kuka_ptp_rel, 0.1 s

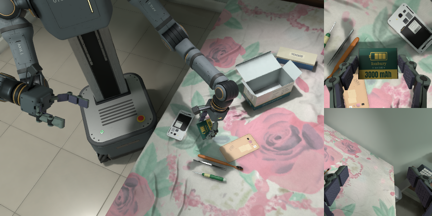R joints 38 4 107 56 -74 -56, 634 -59 560, 63 76 -13, 71 -50 50, 106. L joints 32 23 58 38 -98 78, 550 339 109, -4 -32 -95, -100 4 3, 77. Torso joints 554. Camera 1153 73 1204, -57 10 -82, 32 94 -11

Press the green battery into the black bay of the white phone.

L: PTP_REL {A1 -2.55, A2 -0.55, A3 2.34, A4 0.25, A5 -2.56, A6 -6.33}
L: GRIP(69.2)
